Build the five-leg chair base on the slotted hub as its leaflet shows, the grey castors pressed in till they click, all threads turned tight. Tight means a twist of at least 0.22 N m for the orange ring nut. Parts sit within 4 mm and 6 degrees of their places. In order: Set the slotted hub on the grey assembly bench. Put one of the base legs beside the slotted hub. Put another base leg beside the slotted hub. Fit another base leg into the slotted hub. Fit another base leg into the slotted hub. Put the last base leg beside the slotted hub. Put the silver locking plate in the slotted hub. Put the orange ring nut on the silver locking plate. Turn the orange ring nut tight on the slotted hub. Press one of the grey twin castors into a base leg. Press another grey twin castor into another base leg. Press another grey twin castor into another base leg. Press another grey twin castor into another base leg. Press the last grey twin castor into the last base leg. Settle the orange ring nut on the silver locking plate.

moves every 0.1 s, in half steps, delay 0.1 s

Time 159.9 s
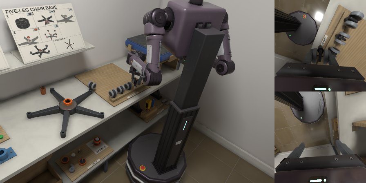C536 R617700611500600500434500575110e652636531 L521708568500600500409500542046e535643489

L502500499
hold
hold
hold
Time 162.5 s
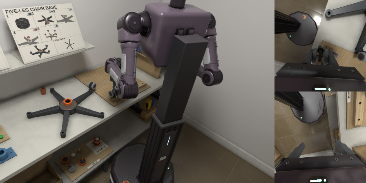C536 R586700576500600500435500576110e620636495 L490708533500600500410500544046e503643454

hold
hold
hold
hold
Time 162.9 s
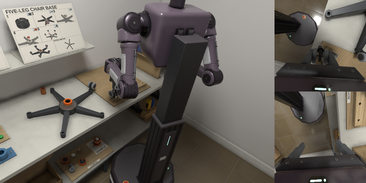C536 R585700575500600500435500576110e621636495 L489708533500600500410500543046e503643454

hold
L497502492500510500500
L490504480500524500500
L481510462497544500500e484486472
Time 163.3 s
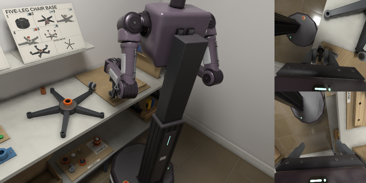C536 R586700575500600500435500576110e621636495 L488709532500600500413500549046e503643454

L472514448496562501500e461480462
L468516439497572500500
L464520434499578498500
L465524431500582497500
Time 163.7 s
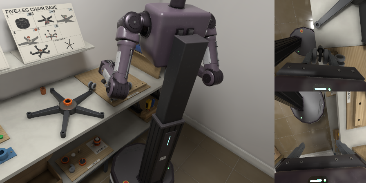C536 R586700575500600500435500576110e620636495 L482712520499600498445501584046e491639446

L465524431500582497500
L469520440502572499500
L478518452502558499500
L486512465502540499500
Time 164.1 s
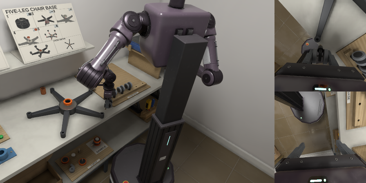C536 R585700575500600500435500576110e620636495 L474717506500600499500501600046e462619437

L491508479502526499500
L497504490
L500500497501504502500
L500498500
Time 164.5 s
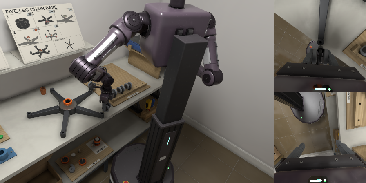C536 R585700575500600500435500576110e620636495 L472719502500600499517501599046e455612436

hold
hold
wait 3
L497506500499500498500
L490512500499500496500
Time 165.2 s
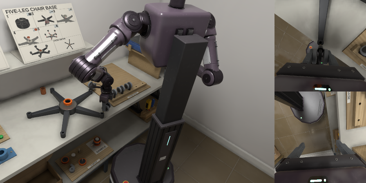C536 R585700575500600500435500576110e621636495 L472719502500600500517500598046e454611436

L491516502
L496518501500500497500
L499518498
L500514500
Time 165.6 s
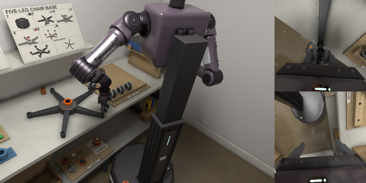C536 R585700575500600500435500576110e621636495 L470723503503600499517500598046e455613438

hold
hold
hold
L502500499
hold
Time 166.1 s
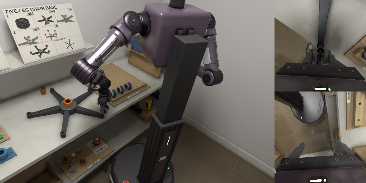C536 R585700575500600500435500576110e621636495 L470725503503600499517500598046e455614438

L503508500
L503516500
L502522499
L502526499
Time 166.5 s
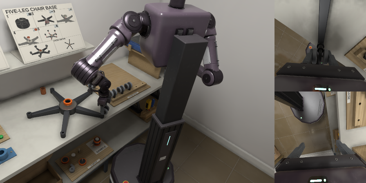C536 R585700575500600500435500576110e621636495 L470727503503600499517500598046e456616438

L503534498
L503544498
L498500501
hold
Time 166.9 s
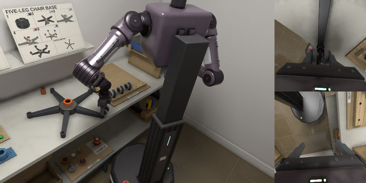C536 R586700575500600500435500576110e620636495 L470729503502600499517500598047e457617439

hold
hold
hold
L503492498
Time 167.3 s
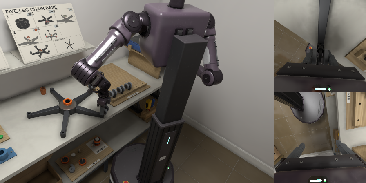C536 R585700575500600500435500576110e621636495 L470728503503600499517500599046e456616439

L505488496
L503488498500500503500
L504488499
hold
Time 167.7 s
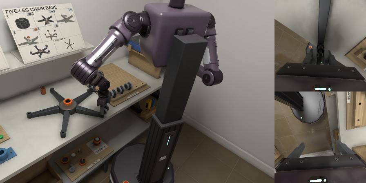C536 R585700575500600500435500576110e621636495 L470727503504600499518500598046e455616439

hold
hold
L500500500501500507516
L500504500
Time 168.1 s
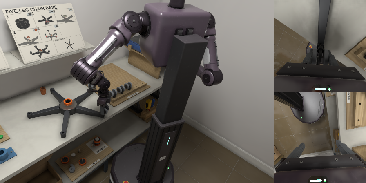C536 R585700575500600500435500576110e620636495 L470727502505600499518500598046e455615439

L500502500
hold
hold
hold
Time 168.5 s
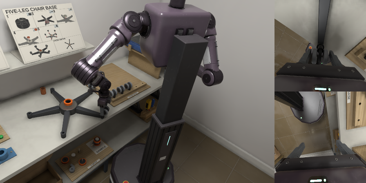C536 R586700575500600500435500576110e621636495 L470728503502600499518500598062e456616439

L502500499500500500500
hold
hold
L500480500
L501462502500500500503
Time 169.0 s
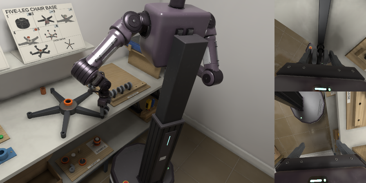C536 R585700575500600500435500576110e621636495 L470727502502600499518500598062e456616439

L505450504500496500500
L506446508500488500500
L514452525500468500500e520514497
L521462544497446500500
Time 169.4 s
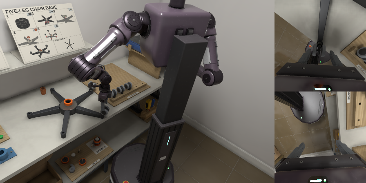C536 R585700575500600500435500576110e620636495 L471716504502600499510500599065e453611437

L529472561499428498500
L532478574502416499500
L536486579503412500500e580588544
L533494578501412502500e589584553
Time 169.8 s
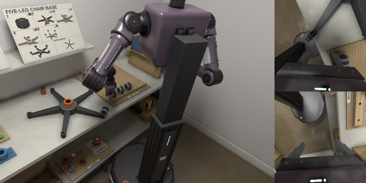C536 R586700575500600500435500576110e620636495 L477711518503600502455500589065e465626441

L533498578502410503500e594572559
L533500578502410503500e599560560
L534500577501410502500e598544555
L534498577500410503500e570530552
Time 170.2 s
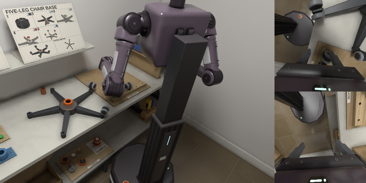C536 R586700575500600500435500576110e620636495 L484710536499600504409498540065e486642453

L534498577498410501500e533522553
L530500575498412501500
L529506574497414500500
L527514568499418498500
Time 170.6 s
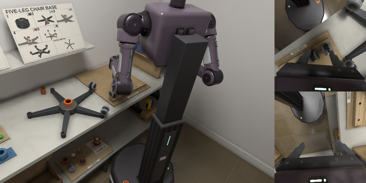C536 R586700575500600500435500576110e620636495 L491711554497600501404497473065e497648466

L523520556500432497500
L516524541502446496500
L512520526503464498500
L508512514503480498500
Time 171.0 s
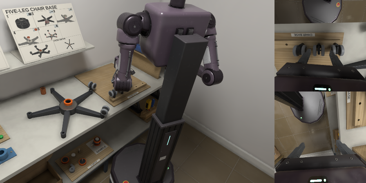C536 R586700576500600500435500576110e620636495 L496715565499600499428499431065e496650477

L501506504502490499500
L500502500
hold
hold
hold
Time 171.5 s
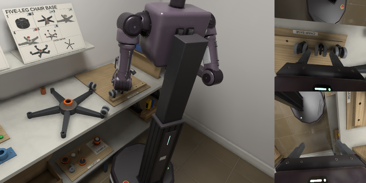C536 R586700575500600500435500576110e620636495 L496717567500600499433499426065e495650479

hold
L500498497
hold
hold
L499500498
L498500497
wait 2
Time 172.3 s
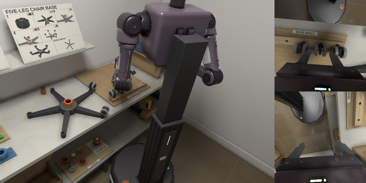C536 R586700575500600500435500576110e620636495 L496717566500600499433499426065e495650479

hold
L496512498
L493526498501502502500
L494538499
L496546498502502499500
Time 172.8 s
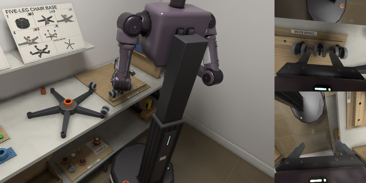C536 R586700575500600500435500576110e620636495 L495720566499600500432499426065e494650479

L499538498
L500524497500500500500
L500512497
hold
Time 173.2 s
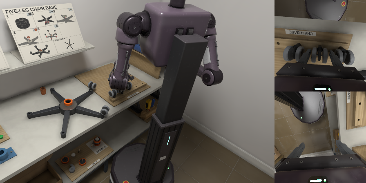C536 R586700575500600500435500576110e620636495 L494728566500600500432500427065e490650480

hold
L500498500500500500460
L502498499500500500460
L502498499500500500460
hold
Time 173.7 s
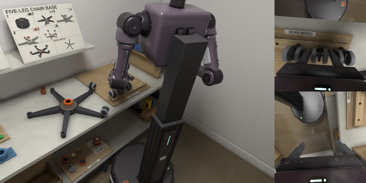C536 R586700575500600500435500576110e620636495 L495729566500600500432500427065e490650480

hold
L499498498500500500460
L498500497500500500490
L498500497500500500490
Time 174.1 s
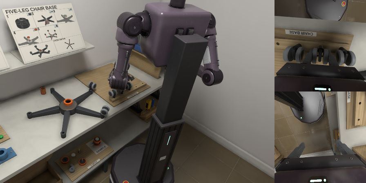C536 R586700575500600500435500576110e620636495 L495728566500600500432500427046e490650480

L498498497500500500490
hold
hold
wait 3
L499484498
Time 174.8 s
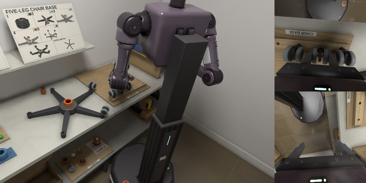C536 R586700575500600500435500576110e620636495 L495728566500600500432500427046e491650480

L499464496498498501500
L503448490500490503500
L504440482497480502500
L500430464495460504500
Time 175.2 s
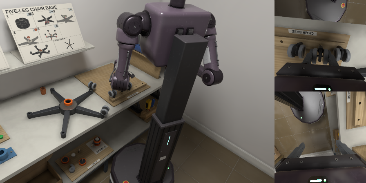C536 R586700576500600500435500576110e620636495 L495722565499600500434499425046e493650478

L492428443494442505500
L472440421491434507500
L448456404491432507500e523482434
L430474397489436506500e530478434
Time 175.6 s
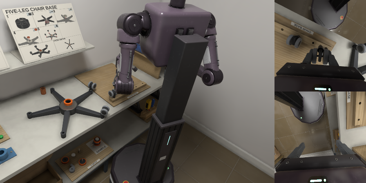C536 R586700575500600500435500576110e620636495 L492707554497600494469493405046e498648467

L422488396489440506500e532476443
L419498398489444506500e534476456
L417504400489446506500e538480471
L414508399489448506500e539486488
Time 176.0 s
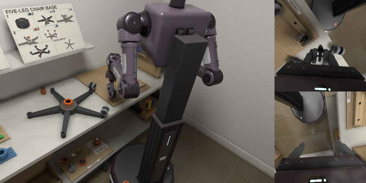C536 R586700575500600500435500576110e620636495 L475704531498599485515486402046e507643455

L413510401489448506500e536494505
L414514402489448506500
L417516402490448503500
L417518402491448502500
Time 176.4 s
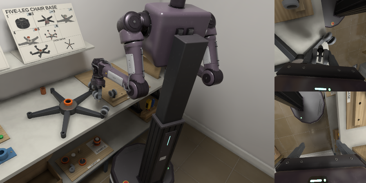C536 R586700575500600500435500576110e620636495 L457706509502597477553479418046e515641455

L420520403494448502500
L423520400497446502500
L427522399500446503500
L430524397505444506500
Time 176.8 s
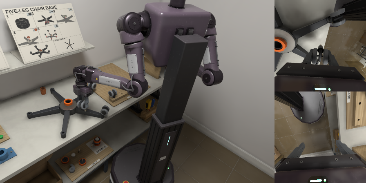C536 R586700575500600500435500576110e620636495 L439710487512596476582477447046e515645465

L435524396509442511500
L446526400514444515500
L455524409516450521500
L468520426513458520500
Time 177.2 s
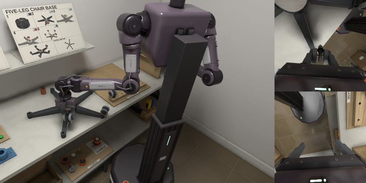C536 R585700575500600500435500576110e620636495 L424715464514598489598485486046e506650478

L479516443510468520500
L486510463507478515500
L493506481505488509500
L497504492502494506500
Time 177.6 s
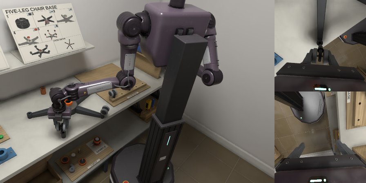C536 R585700575500600500435500576110e620636495 L419718451502600499599499512046e500651488

hold
hold
hold
hold
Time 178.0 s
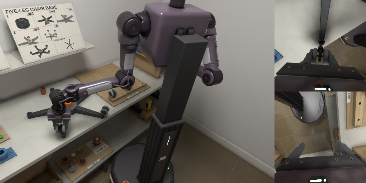C536 R585700575500600500435500576110e620636495 L418719450499600500599501514046e499651489

hold
L501498502
L502498503
hold
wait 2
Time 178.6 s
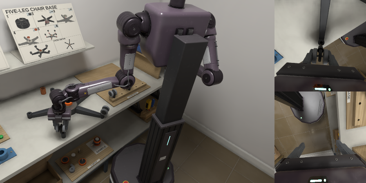C536 R585700575500600500435500576110e620636495 L418719450499600500599501514046e499651489

hold
hold
L502498499
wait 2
L504506505497500500500
L504514512496500498500
L505520509496500498500
L504520505
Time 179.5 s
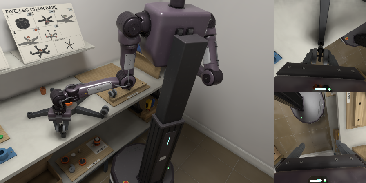C536 R585700575500600500435500576110e620636495 L419721451500600498599500514046e500651488

L502516503
L501512502
L502508499
hold
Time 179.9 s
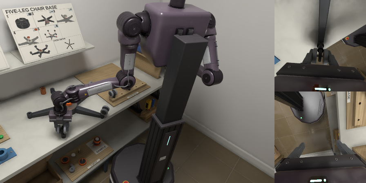C536 R585700575500600500435500576110e620636495 L419725452500600497599500514046e500651488

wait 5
L503498498
hold
hold
L502506499
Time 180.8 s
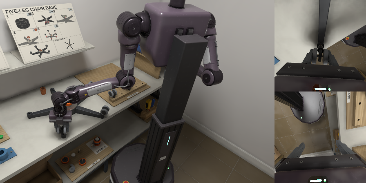C536 R585700575500600500435500576110e620636495 L419725452500600498599500514046e500651489

L502516499
L502524499
L502526499e498500494
L504532499
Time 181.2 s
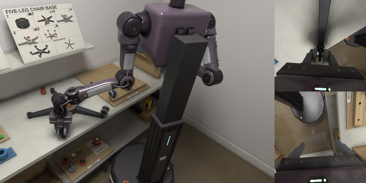C536 R586700575500600500435500576110e620636495 L419728452500600498599500514046e499651488

L504542499
L504544499
L504542499
L504528499
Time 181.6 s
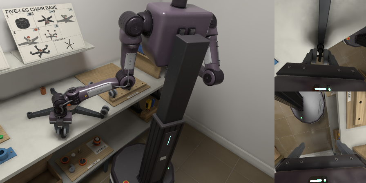C536 R587700576499600500435500576110e620636495 L419728452500600497599501514046e498651487

L504512499
L504498499
L504488499
L504486499
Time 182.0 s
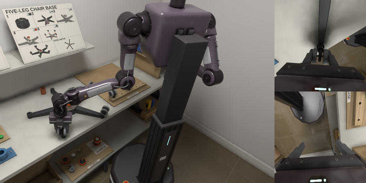C536 R585700575500600500435500576110e621636495 L419728452500600497599500514046e499651488

hold
hold
hold
hold
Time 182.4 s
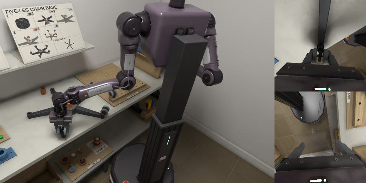C536 R585700575500600500435500576110e620636495 L419727452500600496599500514046e501651487

L500500500504500502516
L502506499
hold
hold
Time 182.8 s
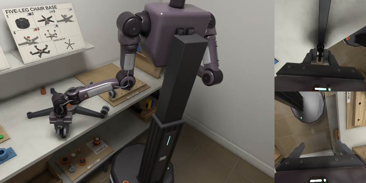C536 R585700575500600500435500576110e620636495 L419728452500600497599501514046e500651487

hold
hold
hold
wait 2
L501482502
